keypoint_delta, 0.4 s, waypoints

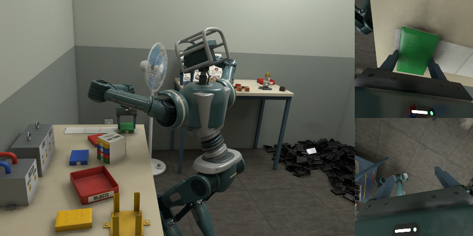R 95 471 2041, -1 100 0, 65 0 76, 104. L -243 621 1520, 1 100 0, -98 1 -18, 73. Base. Camera 641, 2 34 94, 100 -6 0

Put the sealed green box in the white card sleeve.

R500500500 L500502500487501498512500503
